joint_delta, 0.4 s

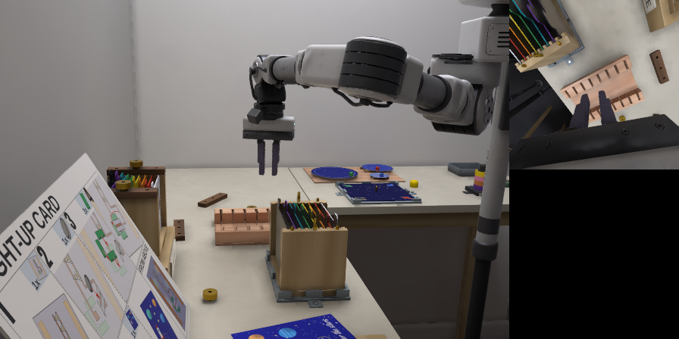R joints -63 103 86 123 77 86 28, 641 0 179, 0 0 -100, 100 3 0, 18. Torso joints 654. Base. Camera 455 1110 454, 19 -95 -24, -98 -19 1

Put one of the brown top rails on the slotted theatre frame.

R672489541368519496520500
